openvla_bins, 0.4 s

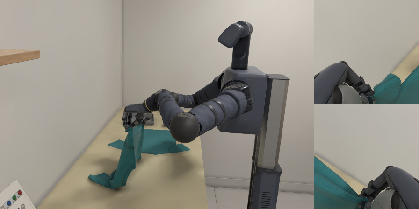R -92 102 1651, -39 88 29, -91 -42 6, 0, tips 15 38 124, 22 51 126, 4 50 126, -12 47 122, -27 49 109. L -121 93 1341, -34 87 36, 85 45 -29, 0, tips 15 -37 125, 20 -51 126, 5 -49 126, -12 -47 122, -28 -49 109. Base. Camera 726, 3 -97 -24

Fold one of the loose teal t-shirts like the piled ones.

135 131 128 127 128 126 0 128 128 128 128 128 128 128 128 128 128 128 128 128 128 128 140 135 128 122 176 134 0 128 128 128 128 128 128 128 128 128 128 128 128 128 128 128 128 128 128
